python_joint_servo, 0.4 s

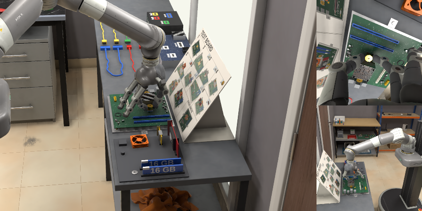R joints -48 61 -56 85 33 74 128, 669 150 57, 0 0 -100, -98 -21 0, 21, tips 0 -25 176, 30 110 169, 0 19 177, -30 107 170. Torso joints 737. Camera 271 -1519 1106, 21 83 -52, 97 -23 3
arm.servo_j([-0.841, 1.064, -0.973, 1.491, 0.583, 1.297, 2.229])
arm.gripper.move(0.021)
arm.move_thumb(0.000, -0.025, 0.176)
arm.move_index(0.030, 0.110, 0.169)
arm.move_middle(0.000, 0.019, 0.177)
arm.move_ring(-0.030, 0.107, 0.170)
torso.move(0.737)

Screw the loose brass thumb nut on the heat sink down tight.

arm.servo_j([-0.840, 1.060, -0.965, 1.491, 0.578, 1.292, 2.202])
arm.gripper.move(0.000)
arm.move_thumb(0.000, 0.004, 0.163)
arm.move_index(0.030, 0.114, 0.165)
arm.move_middle(0.000, -0.019, 0.156)
arm.move_ring(-0.030, 0.114, 0.165)
